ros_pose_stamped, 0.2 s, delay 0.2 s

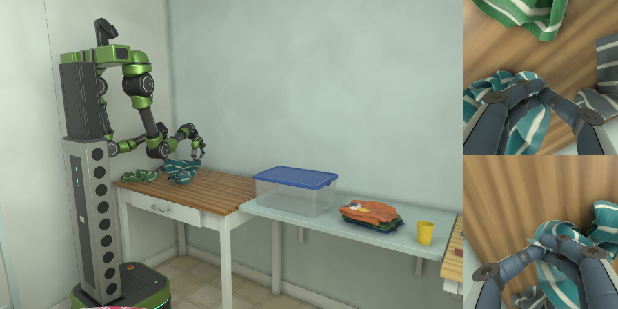R 610 -64 920, 8 4 -100, -99 7 -8, 0, tips 0 -6 142, 12 7 143, -12 6 144. L 505 160 919, 9 4 -100, 67 73 9, 0, tips 0 7 146, 12 -5 147, -12 -5 147. Base. Camera -900 -1712 1400, 73 65 -20, 66 -75 -2
right_pose: {position: {x: 0.6103, y: -0.0645, z: 0.9204}, orientation: {x: -0.682, y: 0.730, z: -0.013, w: 0.045}}
right_gripper: {position: 0.0000}
right_thumb: {thumb_x: 0.0000, thumb_y: -0.0061, thumb_z: 0.1416}
right_index: {index_x: 0.0115, index_y: 0.0066, index_z: 0.1434}
right_middle: {middle_x: -0.0115, middle_y: 0.0062, middle_z: 0.1438}
left_pose: {position: {x: 0.5049, y: 0.1603, z: 0.9185}, orientation: {x: 0.362, y: 0.931, z: 0.035, w: 0.032}}
left_gripper: {position: 0.0000}
left_thumb: {thumb_x: 0.0000, thumb_y: 0.0066, thumb_z: 0.1456}
left_index: {index_x: 0.0115, index_y: -0.0048, index_z: 0.1469}
left_middle: {middle_x: -0.0115, middle_y: -0.0049, middle_z: 0.1471}
base: {forward: 0.0000, left: 0.0000, turn_left: 0.000}

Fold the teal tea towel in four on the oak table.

right_pose: {position: {x: 0.5621, y: -0.1074, z: 0.9550}, orientation: {x: -0.654, y: 0.753, z: -0.029, w: 0.063}}
right_gripper: {position: 0.0003}
right_thumb: {thumb_x: 0.0000, thumb_y: 0.0104, thumb_z: 0.1318}
right_index: {index_x: 0.0115, index_y: -0.0061, index_z: 0.1373}
right_middle: {middle_x: -0.0115, middle_y: -0.0073, middle_z: 0.1374}
left_pose: {position: {x: 0.4834, y: 0.1414, z: 0.9562}, orientation: {x: 0.455, y: 0.888, z: 0.048, w: 0.050}}
left_thumb: {thumb_x: 0.0000, thumb_y: -0.0208, thumb_z: 0.1291}
left_index: {index_x: 0.0115, index_y: 0.0166, index_z: 0.1352}
left_middle: {middle_x: -0.0115, middle_y: 0.0171, middle_z: 0.1354}
